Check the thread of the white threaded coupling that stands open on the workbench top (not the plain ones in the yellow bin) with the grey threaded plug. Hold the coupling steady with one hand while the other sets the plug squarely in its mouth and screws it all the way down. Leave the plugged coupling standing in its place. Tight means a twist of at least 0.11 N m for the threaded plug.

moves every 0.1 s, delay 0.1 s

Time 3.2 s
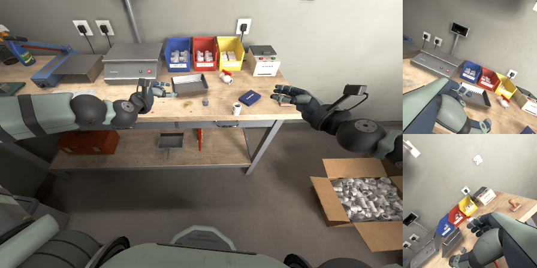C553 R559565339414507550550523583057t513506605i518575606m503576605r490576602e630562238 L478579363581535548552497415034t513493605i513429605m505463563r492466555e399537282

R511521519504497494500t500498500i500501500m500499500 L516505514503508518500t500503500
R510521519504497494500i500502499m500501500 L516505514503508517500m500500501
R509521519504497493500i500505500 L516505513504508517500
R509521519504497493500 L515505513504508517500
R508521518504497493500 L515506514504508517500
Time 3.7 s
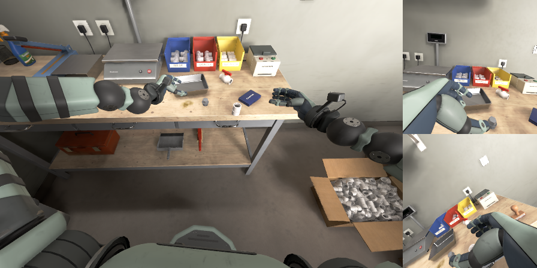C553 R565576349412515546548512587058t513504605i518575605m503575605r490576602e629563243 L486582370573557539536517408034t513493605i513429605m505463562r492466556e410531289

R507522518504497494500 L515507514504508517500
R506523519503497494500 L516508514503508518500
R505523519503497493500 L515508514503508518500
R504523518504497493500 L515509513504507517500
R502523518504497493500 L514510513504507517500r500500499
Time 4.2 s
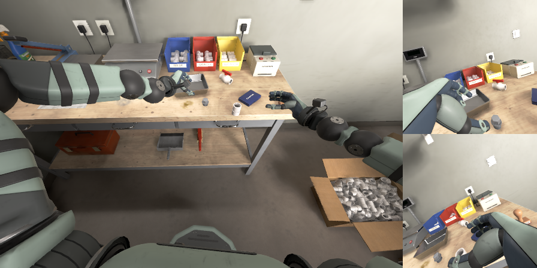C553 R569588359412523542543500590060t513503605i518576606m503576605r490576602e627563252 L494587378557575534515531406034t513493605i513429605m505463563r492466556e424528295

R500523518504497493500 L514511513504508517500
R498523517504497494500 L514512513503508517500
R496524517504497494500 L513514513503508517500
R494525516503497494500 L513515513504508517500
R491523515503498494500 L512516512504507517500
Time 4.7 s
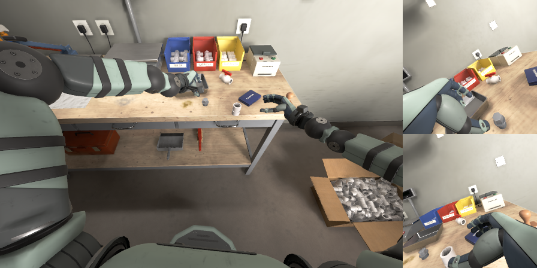C553 R566602371413530538536489593060t513503605i518576606m503576605r490576602e619566268 L498594387536588533491538408034t513493605i513429605m505463563r492466555e436529301

R488522513503498494500 L510518511503507516500
R487518510503498495500 L508517510503506513500
R488514507502499497500 L505516508503505510500
R490509504501499498500 L503512505502503507500
R493505502 L501508502501502505500
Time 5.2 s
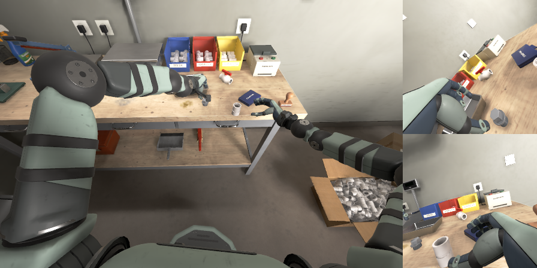C553 R561613378414537536531482593060t513503605i518576606m503576605r490576602e613570278 L502604393516592534470538412034t513493605i513429605m505463563r492466555e449534305

R495502500 L500505500
Le499506503
hold
hold
hold
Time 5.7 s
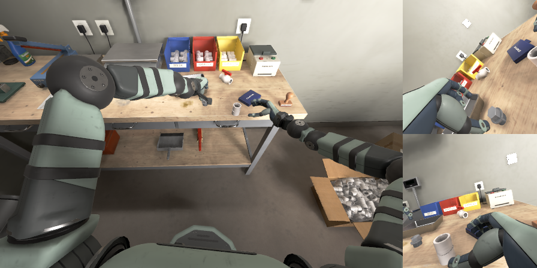C552 R560616377414537535530481594060t513503605i518576606m503576605r490576602e613573278 L504608392512593535468537413034t513493605i513429605m505463563r492466555e452537304

hold
R499498498 L498499498
hold
R499498498 L498498498
hold
hold
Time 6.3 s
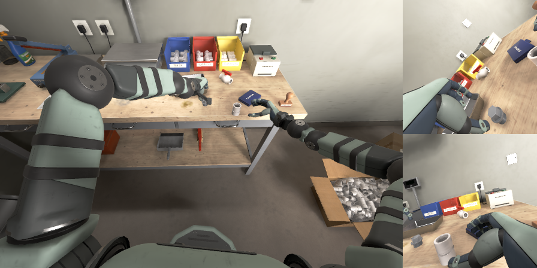C552 R560616377414537535530481594060t513503605i518576606m503576605r490576602e614573278 L504608392512593535468537413034t513493605i513429605m505463563r492466555e452537304

hold
R495501501t500501499i500498499m500498500r500498500 L500503503495502503500t500497500i500504500
R490503503501500499500t500502500i500499500m500499500 L502506508489504505500t500495500
R484506506t501518499i500490500m500494500 L503510511485506507500
R482508508t500501500i500499500m500499500 L503512512484506507500t500490499i500511499m500500499
R480508508t500511499i500493500m500496500e488511512 L502515511485505507500t499500500i500501500
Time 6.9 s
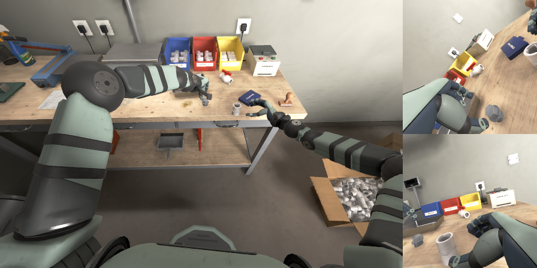C553 R556616380415538536530480593054t513507605i518573606m503574605r490574602e610572282 L504609397508597522461523411029t513489605i513433605m505463563r492466555e454539308

R480507507t499493500i500504500m500502500 L503518508486505506500t500494499i500506499
R480508506 L502520504490504504500t500503500i500496500
R481507506m500502500 L501520501494502502500m500500501
R485504505 L499516500498501501500
R489503502 L498511499
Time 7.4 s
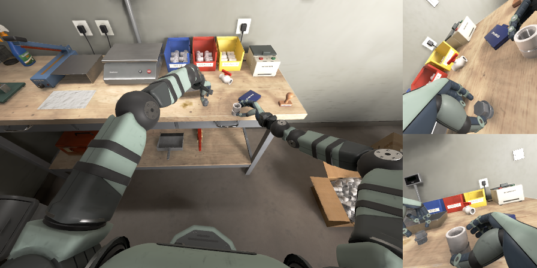C553 R546621384415538536530480593054t512507605i518573606m503573605r490574602e603577287 L505619400500600500453500412024t513486604i513436605m505463562r492466555e466558312

R495501500 L498504498
hold
R499498499
hold
hold
R499499499
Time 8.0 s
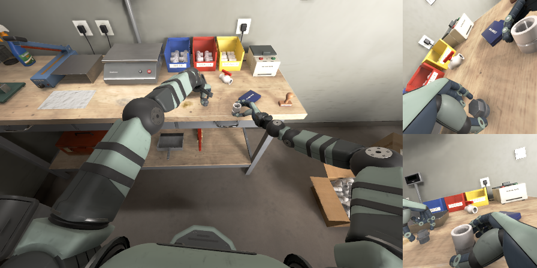C553 R543622385415538536530480593055t512506605i518573606m503573605r490574602e602578289 L505622401500600500453500412026t513488604i513434605m505463563r492466555e467561312

L498499496
L497499496
hold
L498499497
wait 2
R500498498t501503500i500498500m500497500r500497500 L499499497500499500500t500496500i500503500
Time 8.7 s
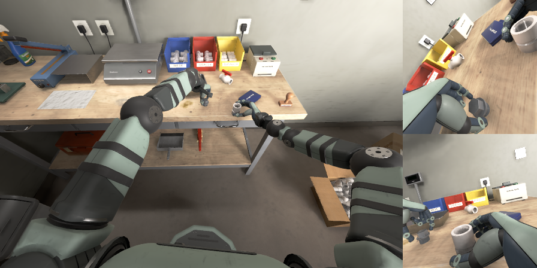C553 R544622385415538536530480593055t512506605i518573606m503573605r490574602e602578289 L505622400500600500453500412026t513488604i513434605m505463563r492466555e466560312

R500497498t501504500i500496500m500495500r500495500 L500499496500498499500t500494500i500504500
R500498498500501500500t501504500m500495500r500495500 Lt500495500i500504500
Rt500504500i500496500m500495500r500495500 Lt500496500i500504500
R499499499t500504500i500496500m500495500r500495500 Lt500496500i500504500
Rt500504500i500495500m500495500r500495500
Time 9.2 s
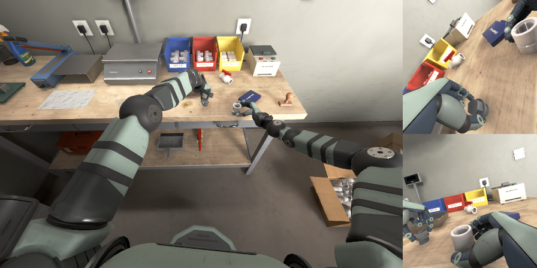C553 R544621385415538537531480593045t513510605i518568606m503567605r490568602e602577288 L505622400500600500454500411018t513482604i513439605m505463563r492466555e466559312

Rt500504500i500495500m500495500r500495500 Lt500497500i500503500
Rt500504500i500495500m500495500r500495500 Lt500496500i500503500
Rt500504500i500494500m500495500r500495500
Rt500499500i500499500m500498500r500495500 Lt500496500i500503500
Rt500509498i500495499r500496500 Lt500496499m500500499
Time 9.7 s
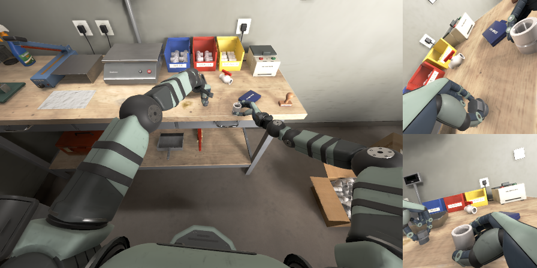C553 R544621385415538537531480593036t513513605i518562606m503561605r490560602e602577288 L505622400500600500454500411012t513478604i513442605m505463563r492466555e466559312

Rt501519496i500491498m500497499 Lt501488497i501512497m500500497r500500498
Rt502527493i500487497m500494498 Lt502480493i503520493
Rt502524494r500496499 Lt502479492i503522492m500500497r500500497
Rt502524493i499485496m500491497 Lt502478492i503523492m500500497
Li503523491r500500498
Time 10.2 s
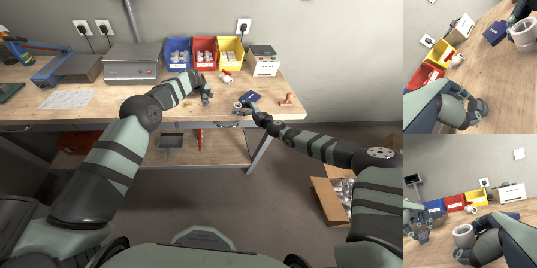C553 R544621385415538536531480593033t513516604i518562606m503561605r490558602e602577288 L505622400500600500454500411009t513475604i513444605m505463559r492466553e466559312

Lm500500497r500500498
Lt502478492r500500498
hold
Lt505478492m500500498r500500498
hold
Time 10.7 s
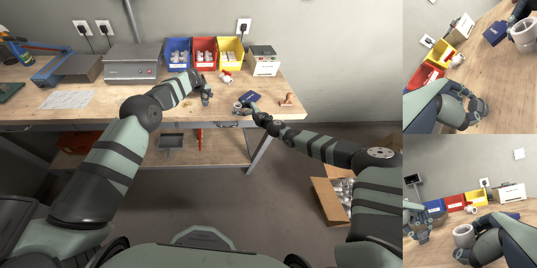C553 R544621385415538537531480593033t514516604i517562605m503560605r489557602e602577288 L505622400500600500454500411009t510475604i518445605m505463556r492466550e466559312

Rt500524494
Lt507478492m500499498r500499499
L499500498
hold
Lt507477491r500499499
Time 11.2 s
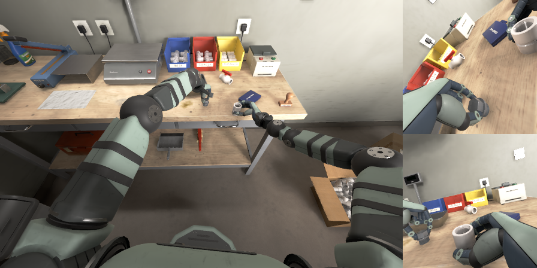C553 R544621385415538536531480593033t513516604i517561605m503560605r489557602e602577288 L505622400500600500454500411009t512475604i518445605m505462553r492465548e466560312

hold
Lt508477491
hold
R496497499500499500500 L499494497
R492493500500498500500 L499484497500501500500
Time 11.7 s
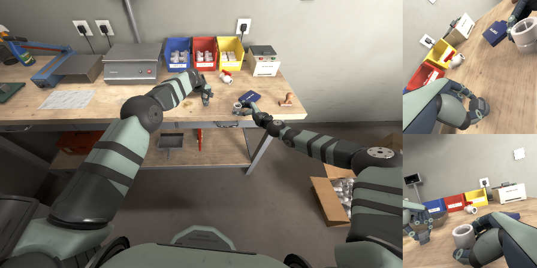C553 R544621385415538536531480593033t513516604i517561605m503560605r489557602e602577288 L505622400500600500454500411010t516476604i518444605m505462553r492464547e467560312

R482491501500496500500 L498469495501504500500
R471491502500494500500t500525493i500486497 L498459490500508500500
R462492502500492500500 L499457486500513500500
R458494503500490500500 L500465484500516500500
R458497504500490500500 L501476481500518500500
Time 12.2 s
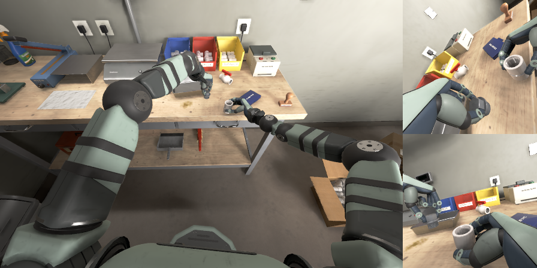C553 R531618386411538527521481596033t512515604i518561605m503560605r489557602e597576292 L506605397500600500442500418010t517476604i518444605m505462553r492464547e463549310

R458500504500491500500 L501486480500518500500
R462502503500492500500 L502495480500516500500
R468504501500493500500 L501501482500511500500
R477505501500495500500 L501503487500506500500
R485505500500497500500 L500502492
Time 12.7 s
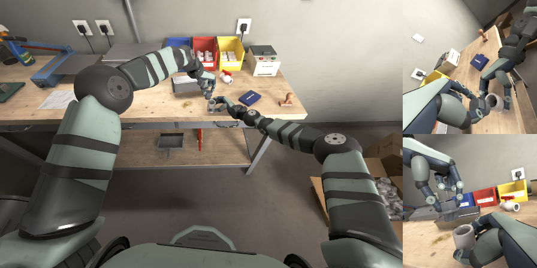C553 R516619386408538515508481598033t512515604i518561605m503560605r489557602e588578297 L511601386500600500423500437010t517476604i518444605m505462553r492464547e460540306

R492505499500498500500
R497503499 L499499499500500500500
R499501499 L500499499
hold
hold
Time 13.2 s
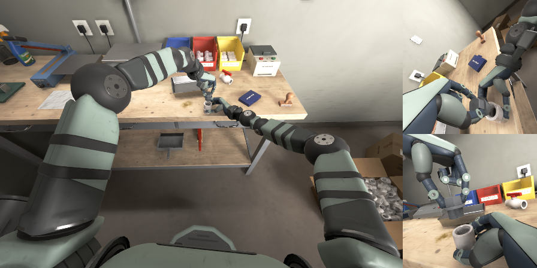C553 R513621386408537512505481598033t512515604i518561605m503560605r489557602e583581298 L511601385500600500422500438010t517476604i518444605m505462553r492464547e459539306

hold
hold
hold
R500500498 L500499499
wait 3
L499507500502500500500
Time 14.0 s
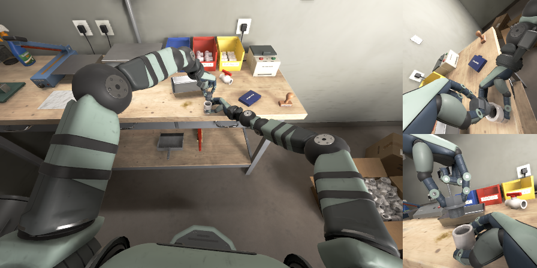C553 R513621386408538512505481598033t512516604i518561605m503560605r489557602e583581298 L511601385500600500422500438010t517476604i518444605m505462553r492464547e460539306

L499514501504500500500
L499515501
L499511499502500500500
L499506499
L499502498
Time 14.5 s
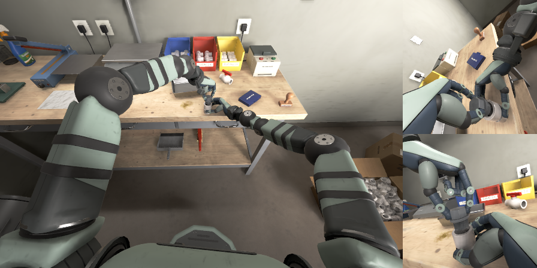C553 R513621386408538512505481598033t513516604i518561605m503560605r489557602e584581298 L511607386500600504422502438010t517476604i518444605m505462553r492464547e459541307

hold
Lt504477491i499523490
hold
hold
hold
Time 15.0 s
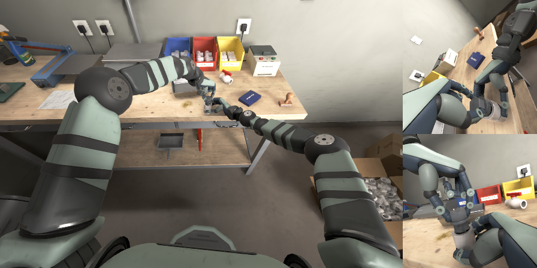C553 R513621386408538512505481598033t513516604i518561605m503560605r489557602e584581298 L511607386500600504422502438010t518476604i518445605m505462553r492464547e459541307

hold
L499500499
L499501499
hold
L500501498
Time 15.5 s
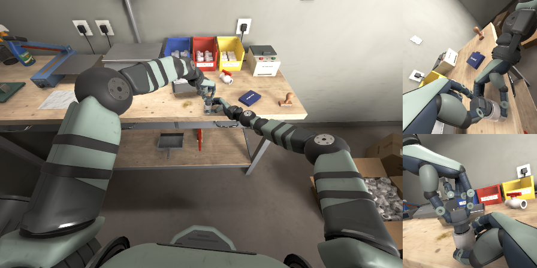C553 R513621386408538512505481598033t513516604i518561605m503560605r489557602e584581298 L511608386500600504422502438010t519476604i518445605m505462553r492464547e459541307

L500501498
L500501498
L499501499
L499502499
L499504498t501477491
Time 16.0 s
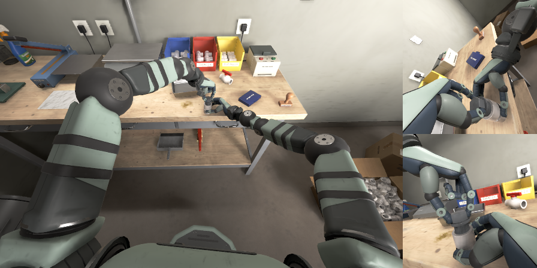C553 R513621386408538512505481598033t513516604i518561605m503560605r489557602e584581298 L511608386500600505422503438010t519476604i518445605m505462553r492464547e459541308

L500506498
L500499499
L500499498
hold
L499500498
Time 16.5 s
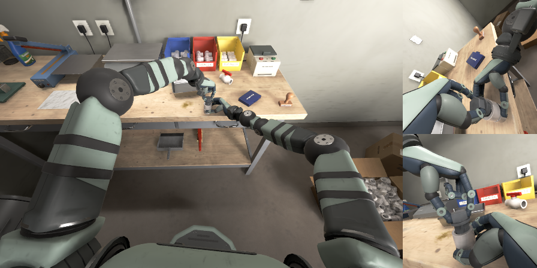C553 R513621386408538512505481598033t513516604i518561605m503560605r489557602e583581298 L511608386500600504422503438010t518476604i518445605m505462553r492464547e459542308

hold
R500499499
hold
hold
L498500498
hold
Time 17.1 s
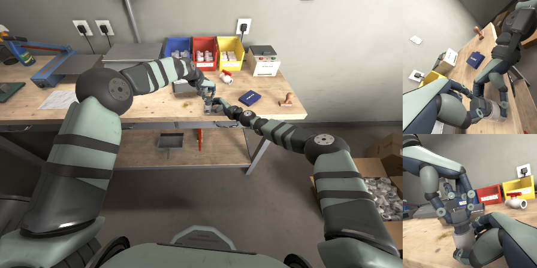C553 R513621386408538512505481598033t513515604i518561605m503560605r489557602e583581298 L511608386500600504422503438010t518476604i518445605m505462553r492464547e459541308

hold
L500501499
L500502499
hold
L499504498
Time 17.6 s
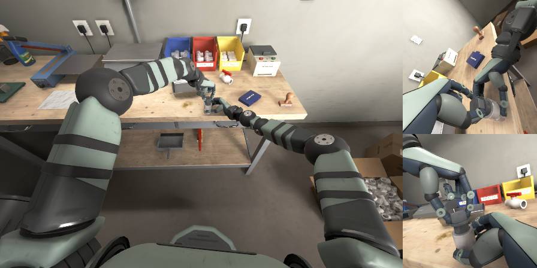C553 R513621386408538512505481598033t513515604i518561605m503560605r489557602e584581298 L511609386500600504422503438010t518476604i518445605m505462553r492464547e459542308

L499506498
L500499499
L500499498
hold
hold
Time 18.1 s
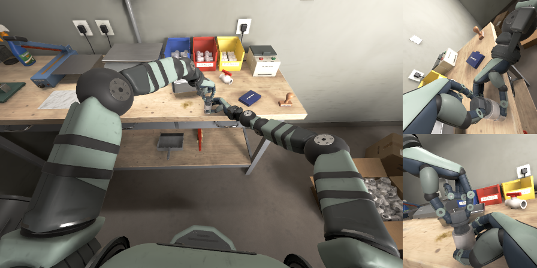C553 R513621387408538512506481598033t513515604i518561605m503560605r489557602e584581298 L511609386500600504422502438010t518476604i518445605m505462553r492464547e459542308

hold
hold
hold
L499500498
L499501498
L499502498
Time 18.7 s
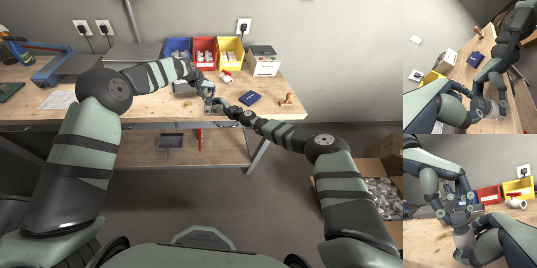C553 R513621386408538512505481598033t513515604i518561605m503560605r489557602e584581298 L511609386500600504422503438010t518476604i518445605m505462553r492464547e459541307

L499503499
L500503499
L500502499
L500502498
L499502498
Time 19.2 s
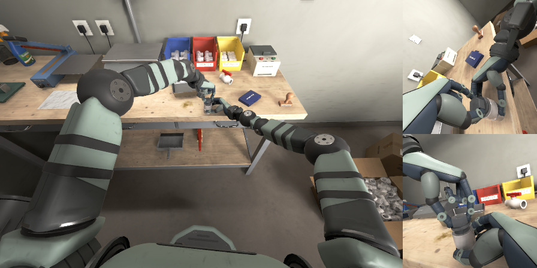C553 R513621386408538512505481598033t513515604i518561605m503560605r489557602e584581298 L511610386500600504422502438010t518476604i518445605m505462553r492464547e459542308

L499503498
L499502499
L499503499
hold
hold
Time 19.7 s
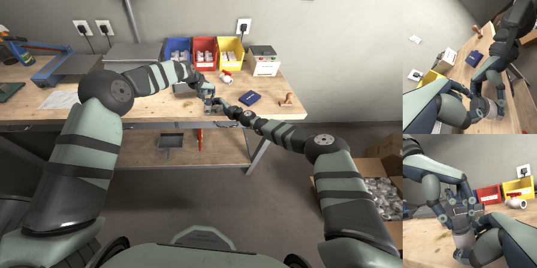C553 R513621386408538512506481598033t513516604i518561605m503560605r489557602e583581298 L511611386500600505422503438010t518476604i518445605m505462553r492464547e459543308

hold
L499501498
L498501499
L499500500
L501500499
L500500498
L499499497
L499498497
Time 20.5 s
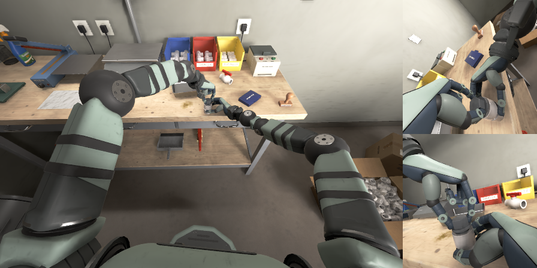C553 R513621386408538512505481598033t513516604i518561605m503560605r489557602e584581298 L511611386500600504422502438010t518476604i518445605m505462553r492464547e459543308

L500499498
L500501499
L500502499
L500503498
hold
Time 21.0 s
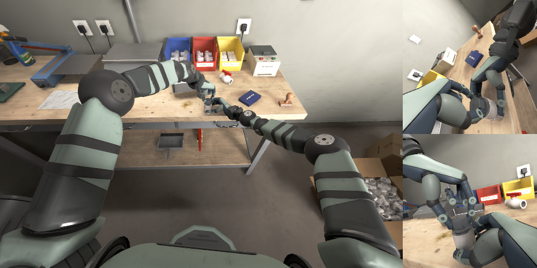C553 R513621386408538512506481598033t513516604i518561605m503560605r489557602e584581298 L511611386500600505422503438010t518476604i518445605m505462553r492464547e459543308

L499503498
L498502498
L498501497
hold
L497500499
L497500500
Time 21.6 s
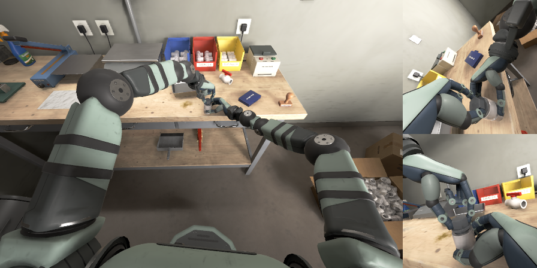C553 R509621388408538511504481598033t513515604i518561605m503560605r489557602e581581301 L507611388500600505422503437010t518476604i518445605m505462553r492464547e456543309

L497499500
L498498500
L499499500
L499500500
L499501499
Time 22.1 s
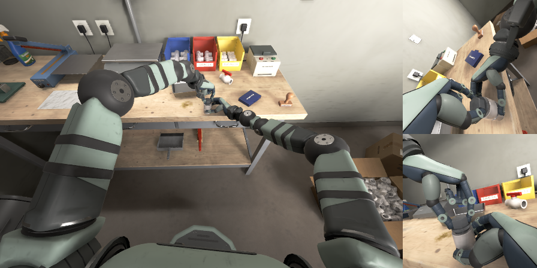C553 R513621386408538512505481598033t513516604i518561606m503560605r489557602e583581298 L511611387500600504422503438010t518476604i519445605m505462553r492464547e459543308

L499502499
L499503499
L499504499
hold
L499503498
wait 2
L500502500
L500501500
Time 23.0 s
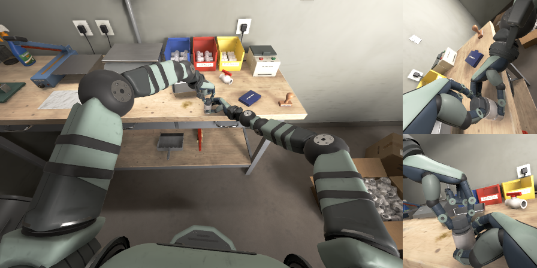C553 R513621387408538512505481598033t513516604i518561606m503560605r489557602e583581298 L511611387500600505422503438010t518476604i519445605m505462553r492464547e459543308

hold
L501499499
hold
L500500499
hold
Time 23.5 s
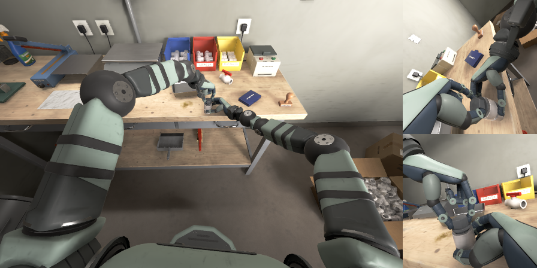C553 R513621386408538512506481598033t513516604i518561606m503560605r489557602e583581298 L511611387500600504422502438010t518476604i519445605m505462553r492464547e460543308

L499501498
Lt502477492
L500502499
hold
Rt500525493i499485496m501492498r501496499 L501501497
L500500498
L500501499
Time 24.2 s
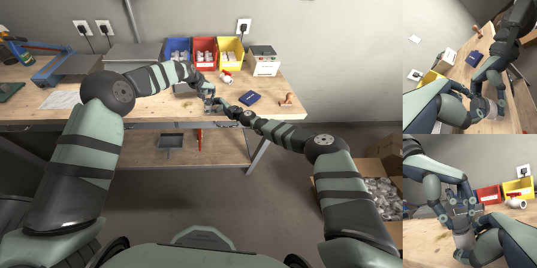C553 R513621387408538512505481598033t513516604i517561606m503560605r489557602e583581298 L511611387500600504422503438010t518477604i518445605m505462553r492464547e460543308

L499502499
hold
L499503499
L500502498
L500501496
hold
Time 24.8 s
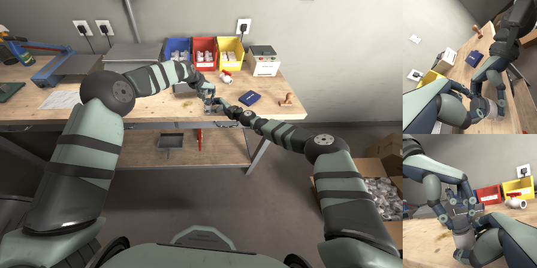C553 R513621386408538512505481598033t512516604i517561605m504560605r490557602e583581298 L511611387500600504422503438010t518477605i518445605m505462553r492464547e459543308

L500500497
L499499496
L499500496
L498499496
L498499497
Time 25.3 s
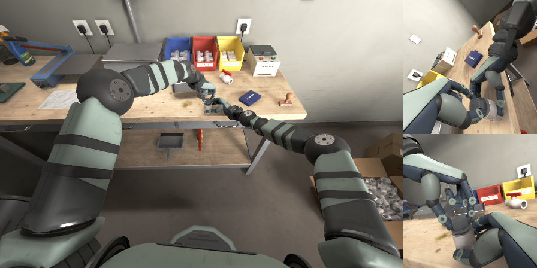C553 R509621388408538511504481598033t512515604i517561605m504560605r490557602e581581301 L507611388500600505423503437010t518476605i518445605m505462553r492464547e456542309

L499500499
L500501500
L500502499
L499503499
hold
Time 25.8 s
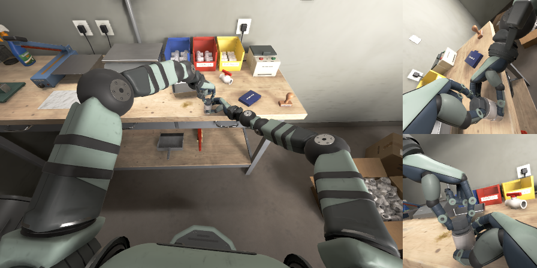C553 R513621386408538512505481598033t512515604i517560605m504560605r490557602e584581298 L511611386500600505422503438010t518476605i518445605m505462553r492464547e459542308

L499504498
L498502498
L497502498
L497501499
L496500499
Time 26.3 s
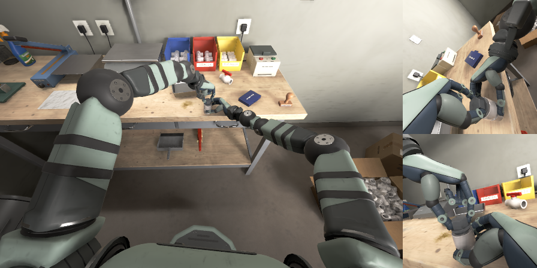C553 R513621386408538512505481598033t512515604i517560605m504560605r490557602e583581298 L511611386500600505422503438010t518476604i518445605m505462553r492464547e459542308

L498500499
L499501499
L499502499
hold
L499503499
L498503499
L497501500
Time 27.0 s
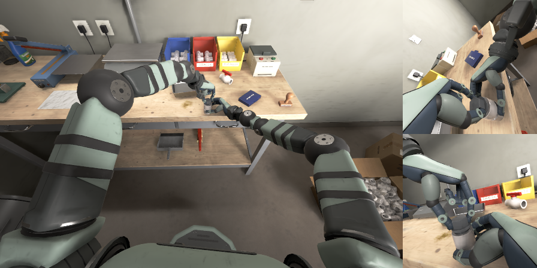C553 R513621386408538512505481598033t513515604i517561605m504560605r490557602e583581298 L511611386500600505422503438010t518476604i519445605m505462553r492464547e459543308

L497501501
L497501501
L498499501
L498499500
L499500499
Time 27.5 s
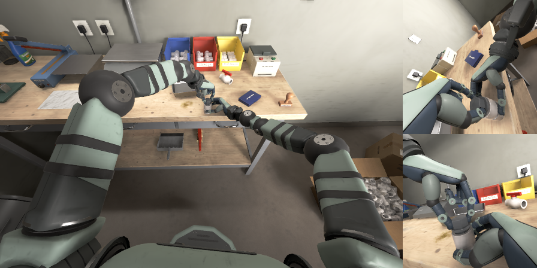C553 R513621387408538512505481598033t513515604i517561605m504560605r490557602e583581298 L511611387500600504422502438010t519476605i519445605m505462553r492464547e459543308

L499501499
L499502499
hold
L498502500
L499501501
L499500501
L499501499
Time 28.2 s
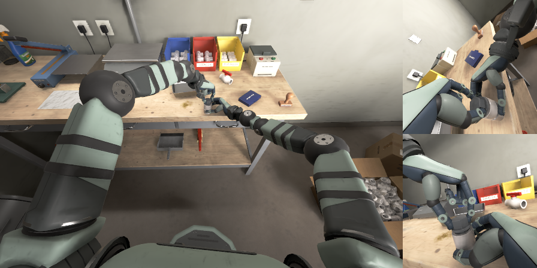C553 R513621387408538512506481598033t513515604i517561605m504560605r490557602e583581298 L511611387500600504422502438010t519476605i519445605m505462553r492464547e459543308

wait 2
L498502499
L499503499
L499502500
L500501500
hold
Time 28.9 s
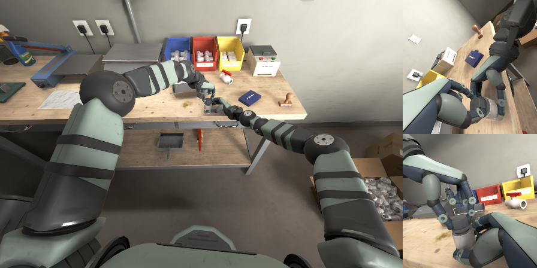C553 R513621387408538512506481598033t513515604i517561605m504560605r490557602e583581298 L511611387500600504422502438010t519476605i519445605m505462553r492464547e460543308

L500500500
L500499500
L500500499
hold
L499501498
hold
L500502499
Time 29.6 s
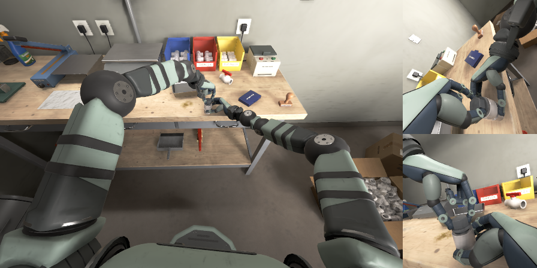C553 R513621387408538512506481598033t513515604i517561605m504560605r490557602e583581298 L511611387500600504422502438010t519476605i518445605m505462553r492464547e460543308

L501501498
L501500497
hold
L501499498
L500499497
